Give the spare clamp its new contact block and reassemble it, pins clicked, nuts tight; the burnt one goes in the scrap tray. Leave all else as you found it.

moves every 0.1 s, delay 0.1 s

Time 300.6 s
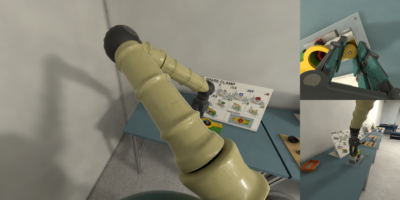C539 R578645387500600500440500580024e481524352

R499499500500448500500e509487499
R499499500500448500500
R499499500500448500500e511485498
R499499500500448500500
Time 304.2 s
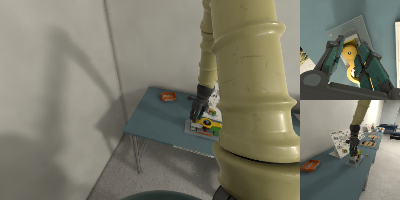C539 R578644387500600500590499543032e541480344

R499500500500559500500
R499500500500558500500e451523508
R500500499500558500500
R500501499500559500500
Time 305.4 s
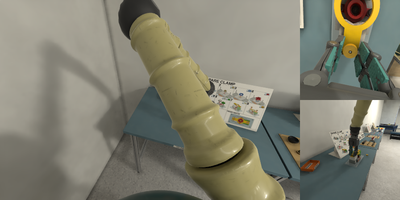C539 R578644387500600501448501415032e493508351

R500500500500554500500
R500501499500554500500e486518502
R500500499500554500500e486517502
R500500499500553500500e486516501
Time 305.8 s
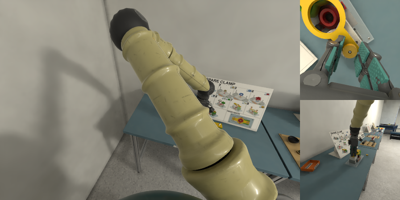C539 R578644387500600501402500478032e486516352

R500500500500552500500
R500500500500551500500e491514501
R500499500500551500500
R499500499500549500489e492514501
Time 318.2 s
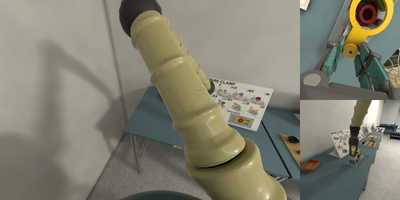C539 R578644387500600500481500402033e496505350

R500500500500511500500
hold
R499500500
R499500500500500500495
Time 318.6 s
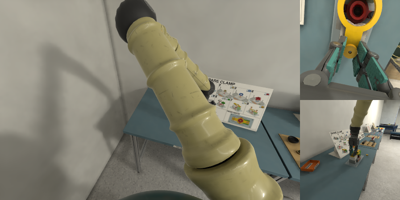C539 R578644387500600500463500407025e492509351

hold
hold
R499500500500477500500
R499499500500455500500e518482497
R499499500500445500500e522478496
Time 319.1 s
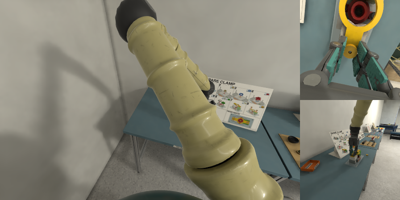C539 R578644387501600500475500403025e494508351

R499498500500444500500e526476496
R499497501500443501500e530474496
R499497501500443501500
R499497501500442501500e537473493
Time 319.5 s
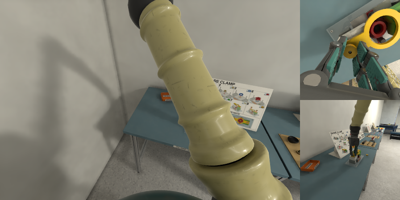C539 R578644387501600500554500416025e504498349

R499496501500441500500
R499496501500440500500e544473491
R499496501500440500500e547475491
R499496501500440501500e548477490
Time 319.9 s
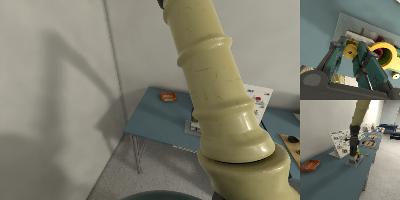C539 R578644386501600500599499486024e521488347

R499496502501440501500e549480489
R499496502501439501500
R499495502501439501500
R499495502501440501500
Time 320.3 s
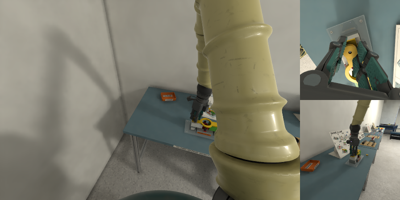C539 R578644386501600500573500568024e540480344

R499495502501440501500e541490490
R499497502501455500500e528494493
R499499502501479500500
hold
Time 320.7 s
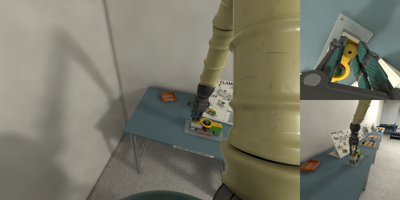C539 R578643386500600500502500600024e556477341

hold
R499496502
R499492502
R499487502
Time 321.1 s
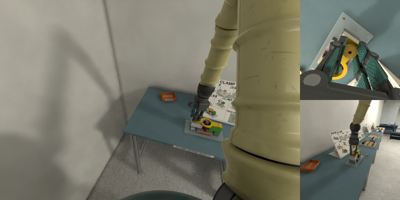C539 R578643386500600500497500600024e557476340

R498486502501502500500
R494491503500512500500
R489497506500525500500
R483504511499538500500e457510512
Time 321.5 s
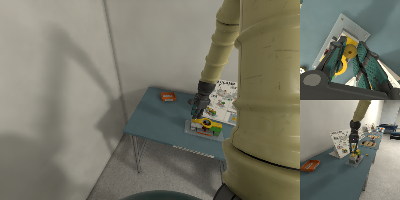C539 R577638387500600501504499600024e554474337

R479510513499546500500e449517516
R478514514500549500500e448522518
R478517513501550500500e449525517
R477519514501550501500e450528516
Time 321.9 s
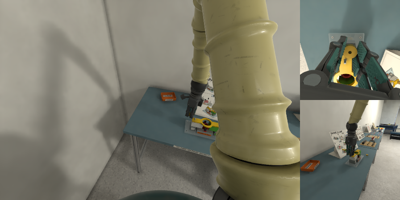C539 R569642392501600500563500577024e534480343

R477522514500549501500
R478527513500547501500
R481531511500543500500e463537517
R488533507501529500500e479532517
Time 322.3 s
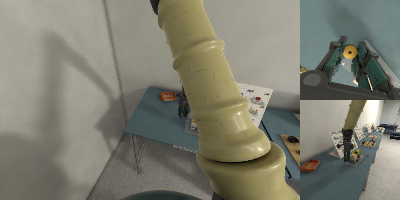C539 R559652399500600500599500515024e513494350

R494531503501515500500
R498522501
R500514500
R500508499
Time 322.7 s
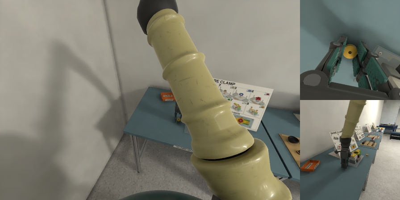C539 R556664401501600500599499486024e508505356

R500505499
hold
hold
R500500500500500500514
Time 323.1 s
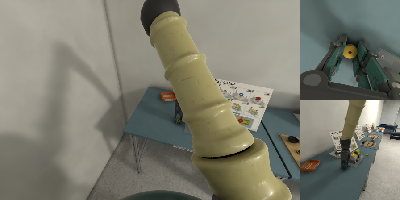C539 R556667401500600501599500487024e510506358

hold
hold
hold
R500499499
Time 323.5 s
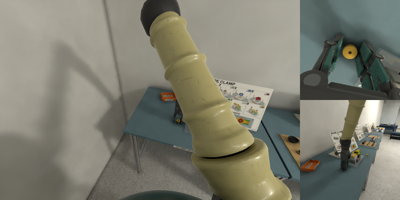C539 R556667401500600501599500487039e510507358

R500495499
R500490500
R499486500
R499484500
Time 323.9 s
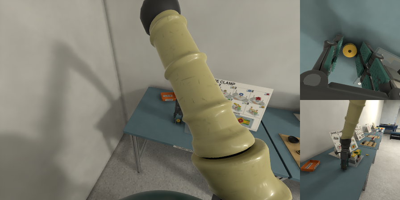C539 R556665401500600501599500487039e509505357

R500478500500501500500e489490488
R502471498500504500540e487487484
R510463494500513500540e486484480
R520459489499524500540e485485480
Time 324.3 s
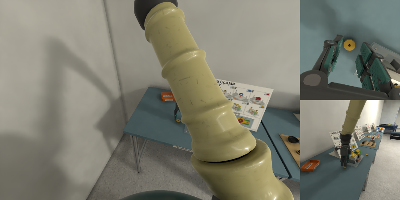C539 R556656401500600501599500484043e505500351

R529465485499535500524e487492487
R535475483500543500500e491500495
R538486482500547500500e495507503
R539492481499548500500e499511508
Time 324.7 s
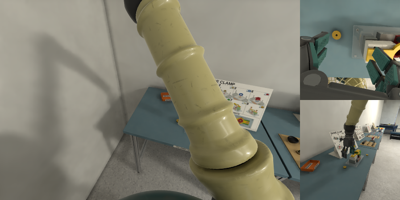C539 R567641395500600501580500440088e501496346

R539496480499549500500e503513513
R539499480500549500500e506515516
R537502481500546500500e508515517
R534504482500541500500e510516516
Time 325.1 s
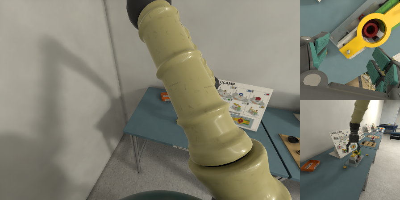C539 R584639387500600501519501402088e502501350

R525503487500531499500e508512512
R515502492499519499500e505508508
R506501496499509499500e502504504
Re500502501
